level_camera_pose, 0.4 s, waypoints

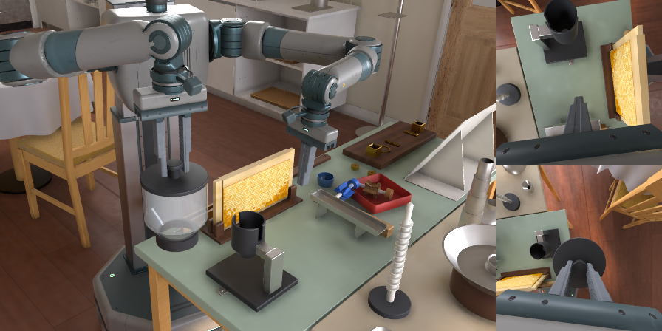R -134 475 877, 0 100 0, -88 0 -47, 35. L 164 649 1144, -7 100 0, -68 -5 73, 0. Base. Camera 849, 1 47 88, 100 -3 0
R466619469500600500412500453035 L541662536493600500432495573000 B500500500

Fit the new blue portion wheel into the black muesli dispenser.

R466619469500600500412500453025 L552666548496600499402496520000
